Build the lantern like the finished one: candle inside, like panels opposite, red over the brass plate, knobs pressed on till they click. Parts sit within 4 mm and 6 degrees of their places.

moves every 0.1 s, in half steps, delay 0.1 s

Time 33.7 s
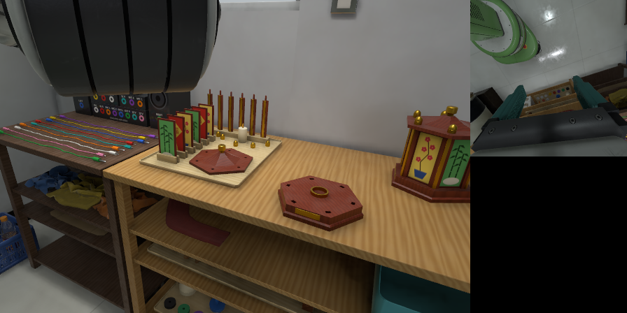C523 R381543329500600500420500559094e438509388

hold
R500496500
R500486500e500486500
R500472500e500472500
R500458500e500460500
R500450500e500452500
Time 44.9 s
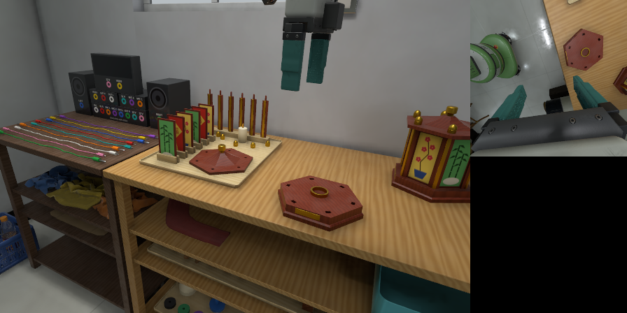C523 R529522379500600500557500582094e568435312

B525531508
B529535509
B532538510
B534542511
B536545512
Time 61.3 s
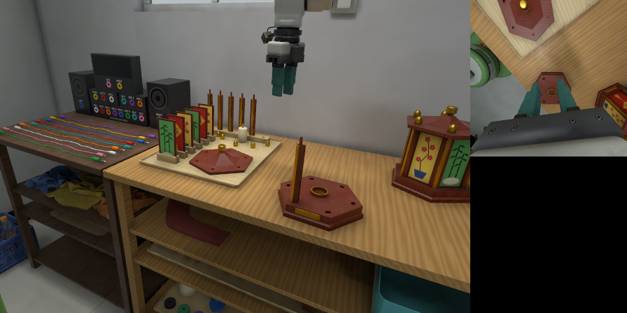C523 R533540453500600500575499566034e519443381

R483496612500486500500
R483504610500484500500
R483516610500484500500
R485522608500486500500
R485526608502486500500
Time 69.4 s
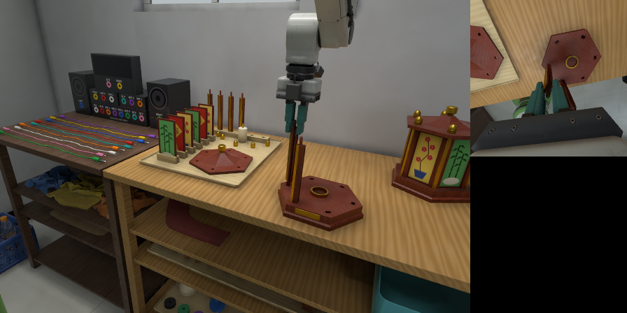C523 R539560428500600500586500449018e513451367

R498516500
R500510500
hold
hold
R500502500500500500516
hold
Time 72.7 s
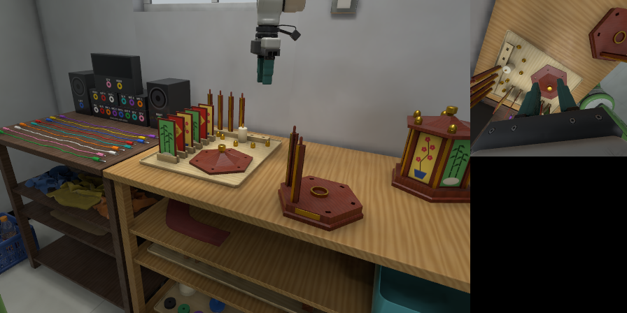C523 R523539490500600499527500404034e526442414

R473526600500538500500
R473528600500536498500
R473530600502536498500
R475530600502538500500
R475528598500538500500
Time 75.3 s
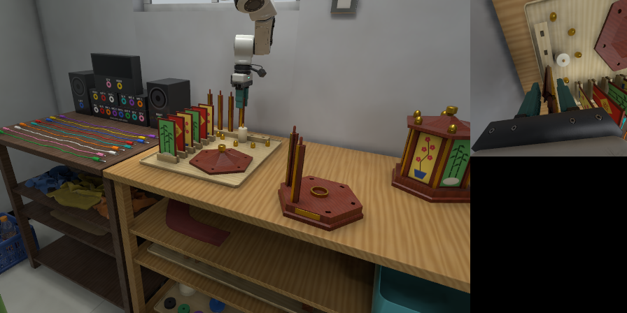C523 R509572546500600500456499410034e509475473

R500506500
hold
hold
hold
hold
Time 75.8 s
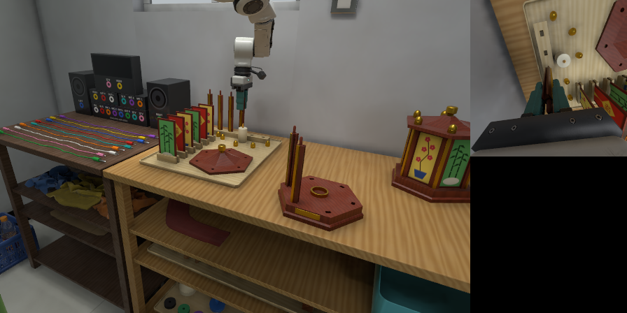C523 R509574546500600499457499410019e509476473

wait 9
R500480500
R500460500
R502430500
R504414496
R516418480500498500500
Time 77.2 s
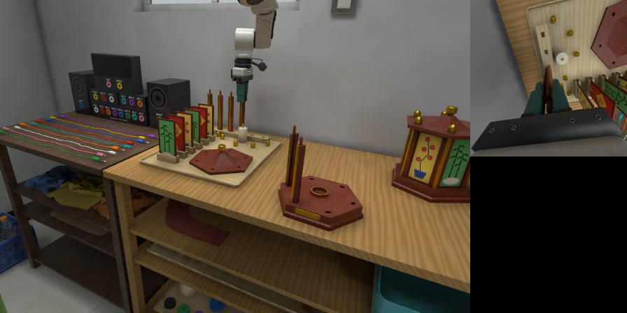C523 R509563546500600500456500410019e510471472

R532438460500496500500
R552464440500494500500
R566486424500492500500
R573500414498492502500
R573502412498492502500
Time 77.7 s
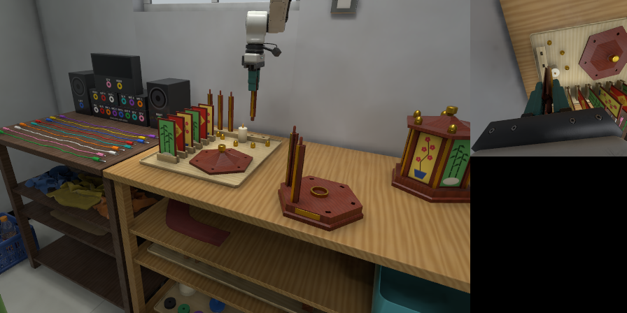C523 R521552532500600500461500408019e519459459

R574500412500492500500
R576500414500490500500
R576500414500490500500
R576500414500492500500
R576500412500492500500
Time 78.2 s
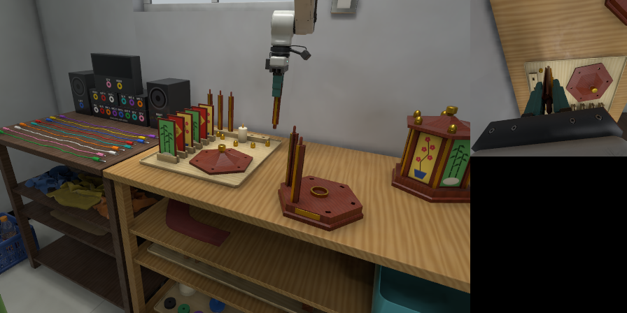C523 R540553509500600500468500405019e526458438

R576500412498492500500
R574502412498492500500
R570500412500492498500
R555500408500492498500
R537500402500492500500
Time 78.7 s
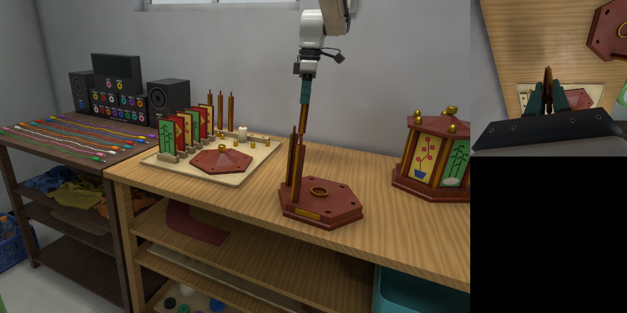C523 R559553485500600500476500403019e528459419

R517500394500492500500
R501500388500492500500
R493500386500492500500
R489502384500492502500
R491500384500492500500
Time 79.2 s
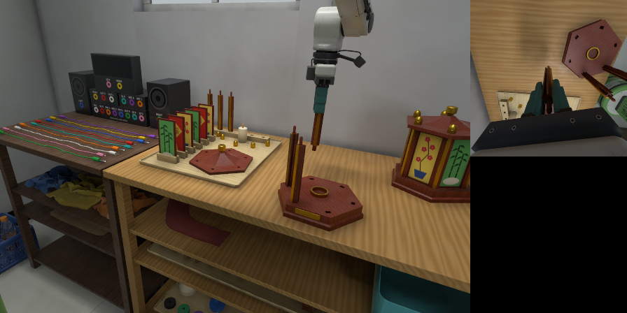C523 R562553456500600500483500401019e526456396

R491500386498492500500
R491500386498492500500
R491500386500492502500
R491500384500492502500
R491502386500492500500
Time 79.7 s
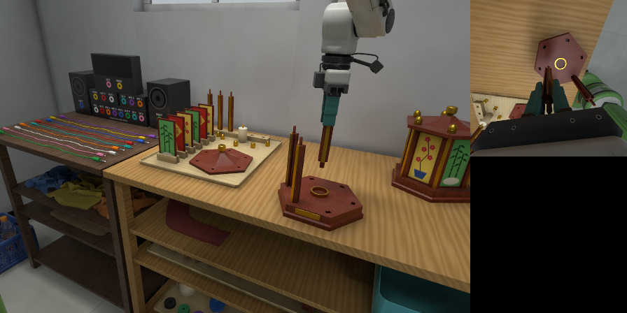C523 R559554426500600500490500400019e516452373

R491502388500490500500
R491504392500492500500
R494512412500494500500
R496520436500496500500
R498522466
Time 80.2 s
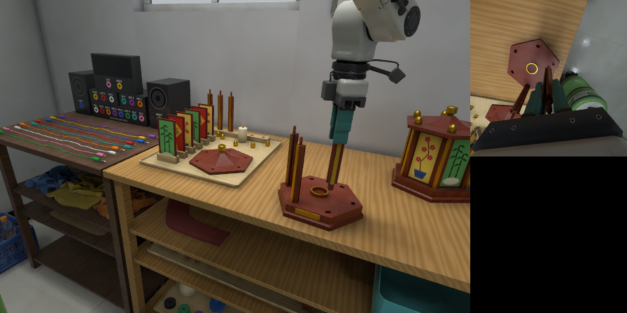C523 R557556399500600500497500400019e504452355

R498518486
R500510498
R500504500
hold
hold
hold
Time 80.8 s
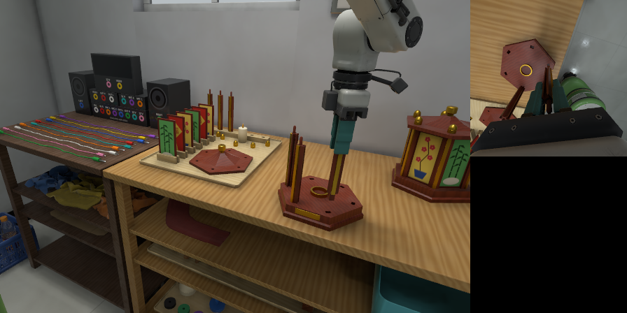C523 R557559396500600500498500400019e503455353

R498506502500498500500
R498514502
R496526502
R494534500
R494534500
R498532500
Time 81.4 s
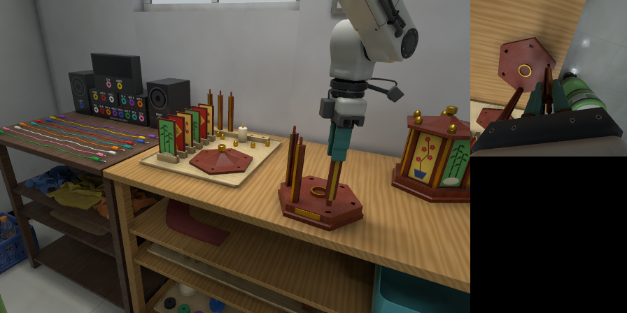C523 R556564396500600500498500400019e503458354

R500528500
R498526500
R496532500
R494534498
hold
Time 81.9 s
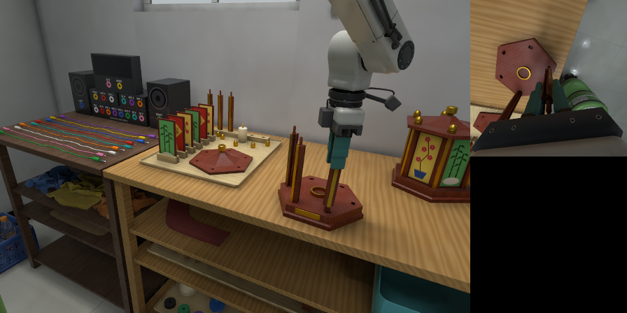C523 R556568397501600500498500400020e504460355

hold
hold
R490526500
R490518500
R492506498
R492492498
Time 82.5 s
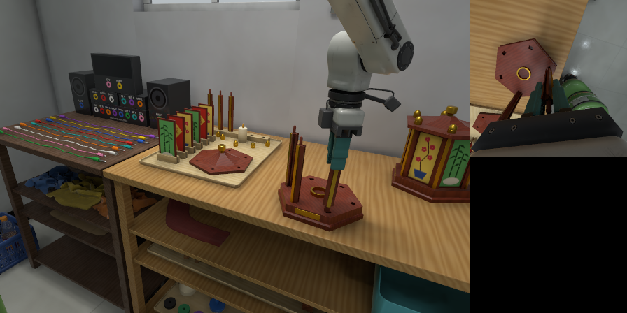C523 R556568397502600500498500400019e504460355

R494478500
R500468500
R500472500
R498482500
hold
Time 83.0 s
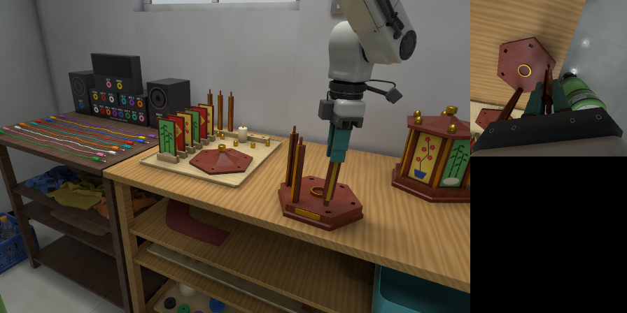C523 R555563396500600500498500400019e503457354

hold
R500498500
hold
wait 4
R500502500
hold
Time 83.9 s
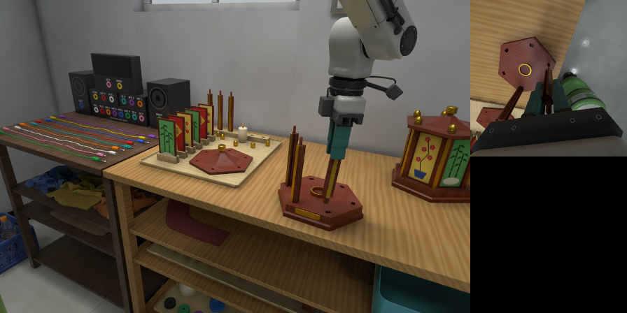C523 R555562397500600500498500400019e503456354

hold
hold
R502502500500496498500
R504504500500492496500
R504510500500486494500
R504514500502486494500
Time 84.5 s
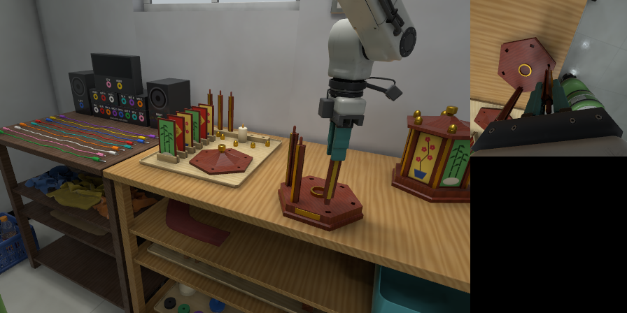C523 R556563396501600500501500400019e503457354

R502518498502490496500
R502518498500494498500
R500520500e504520498
R500520500
R500522500
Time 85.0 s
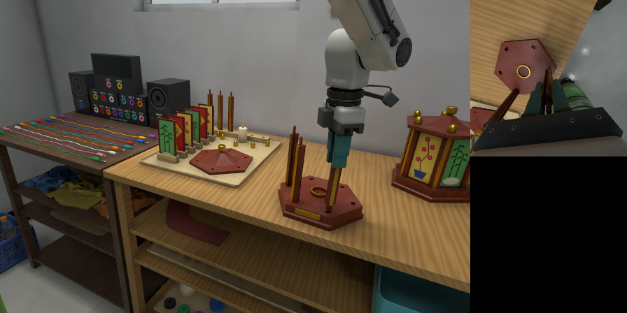C523 R556567396504600500510500400019e503460353

R500522500
R500516500
R500510500
hold
hold
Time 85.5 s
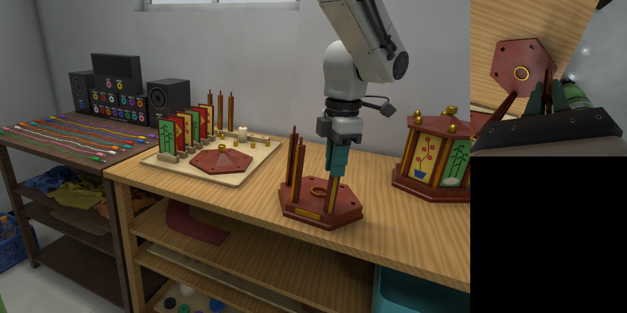C523 R556572396504600500510500400019e503464354

hold
R500498500500500500515
R500496500
hold
hold
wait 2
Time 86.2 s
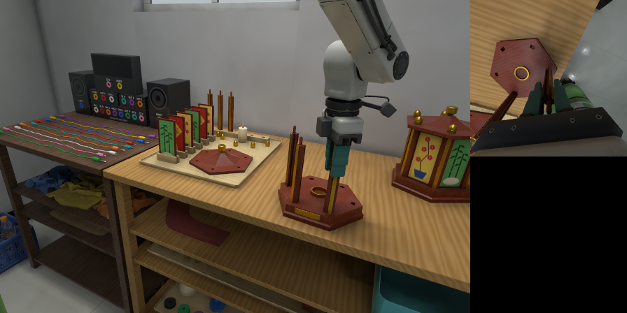C523 R557572396504600500510500400027e503464354

hold
hold
hold
hold
hold
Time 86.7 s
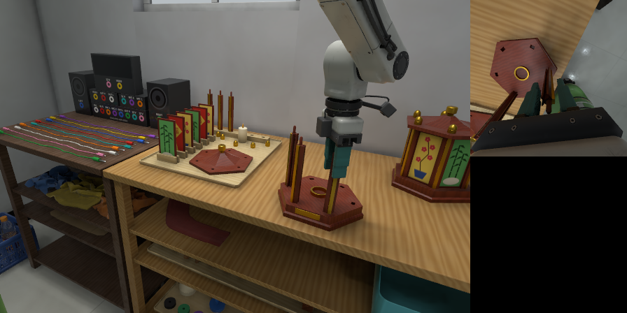C523 R557572396504600500510500400034e503464354

R500484500
R500464500
R500434500
R500412502
R496404508
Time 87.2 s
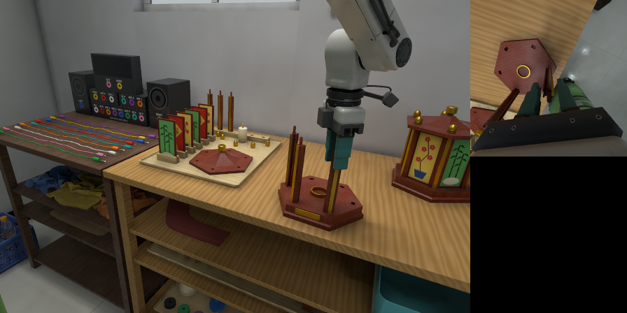C523 R556565396504600500510500400034e502458353

R492412520500502500500
R482434546500506500500
R472458572500508502500
R464476590500508502500
R461486598500510502500
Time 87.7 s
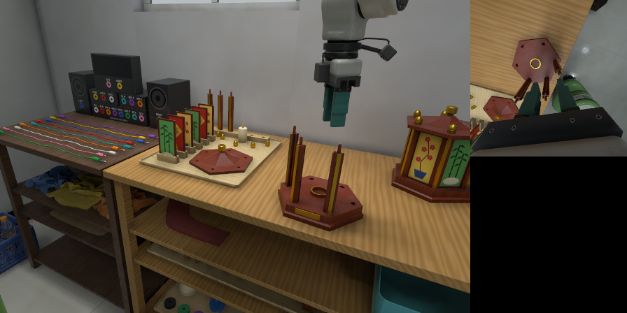C523 R553545406504600500506500400034e502443355

R459488602502510502500
R459490604502510502500
R461488604500510500500
R461490604500510500500
R459490602500510502500
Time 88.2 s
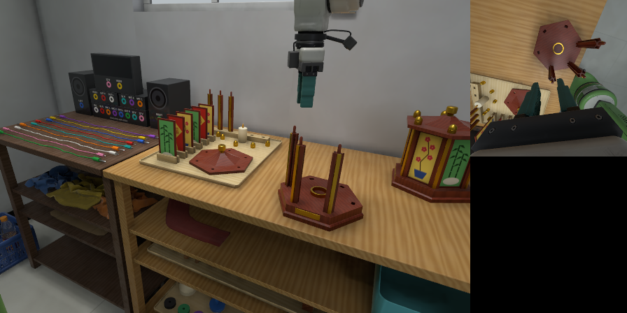C523 R543542433504600500497500400034e512438369

R459490602500510502500
R459488602500510500500
R461488602502510500500
R461490602502510502500
R461494604500512502500
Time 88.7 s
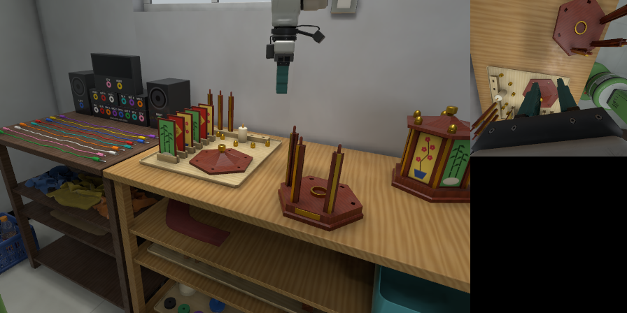C523 R532539460503600500488500401034e521437390

R459502604500512500500
R459510602500510500500
R461518600500510502500
R461522600500510502500
R461522600502510500500
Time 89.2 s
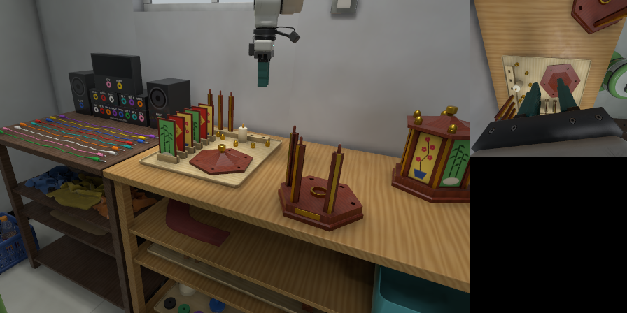C523 R522541487502600500478500403034e526440416

R459522600502510500500
R461520600500510500500
R461520602500510500500
R461522602502510500500
R459522600502510500500
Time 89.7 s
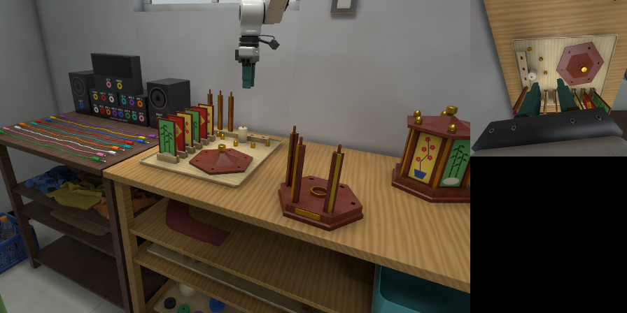C523 R512546514501600499469500405034e524449443

R459522600500510500500
R461520600500510500500
R463520598502510502500
R464518590502510502500
R474514568
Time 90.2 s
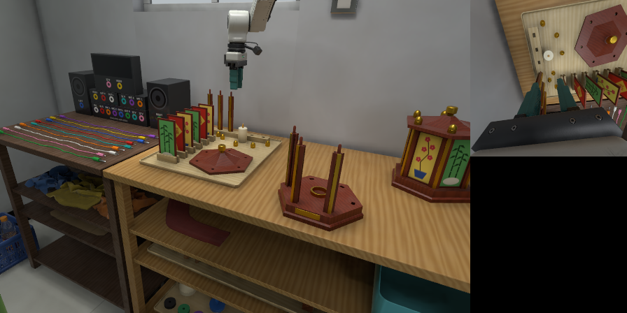C523 R501552541500600499460499408034e514459467

R482508544500504498500
R494504520
hold
R502500500502500500500
hold
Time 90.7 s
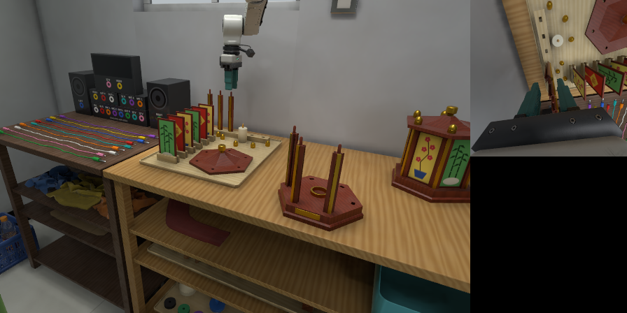C523 R497555552500600499457499410034e507464477

hold
R500508498
R500520498
R500540500
R500556500
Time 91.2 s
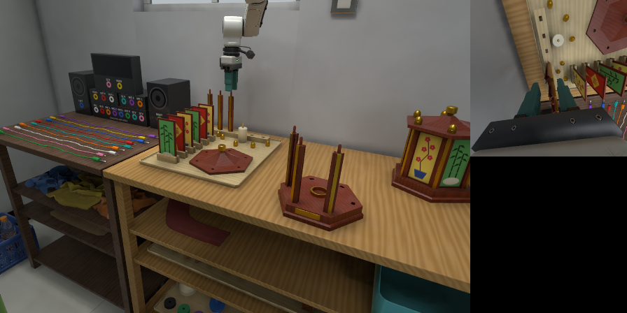C523 R497557552500600500457500410034e507465477

R500564500
R500560498
R500546498500502500500
R500530500500502500475
R500516500
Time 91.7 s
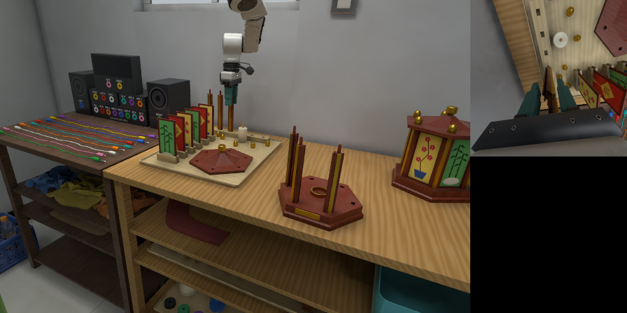C523 R498572551500600500456500410034e504475478

hold
hold
hold
hold
hold
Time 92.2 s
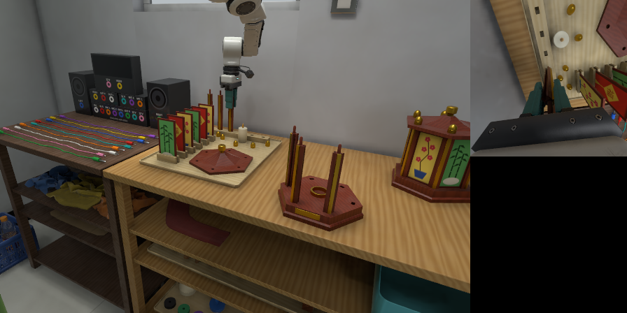C523 R498574552500600500456500410019e504476479

hold
hold
R500484500
R500464500
R502434500
R502414496500498500500
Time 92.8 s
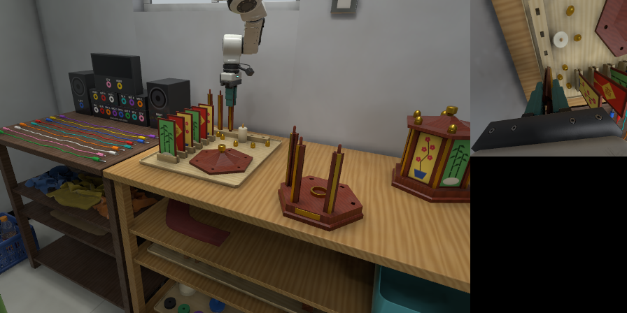C523 R498570552500600500456500410018e505474478

R512412478500494500500
R522428458500488500500
R536452434500480502500
R546470416500474502500
R553480404498472500500
